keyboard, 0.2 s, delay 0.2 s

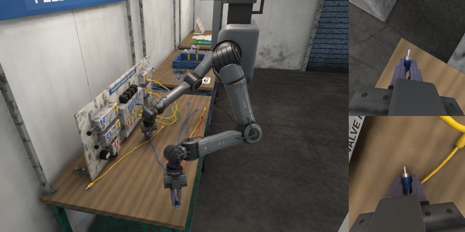R -187 854 1252, -14 92 35, 93 0 37, 23. L -6 803 674, 4 92 -39, -99 0 -11, 14. Base. Camera 871, -1 49 87, 100 2 0

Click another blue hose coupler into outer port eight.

R> d1 x23 L> x14
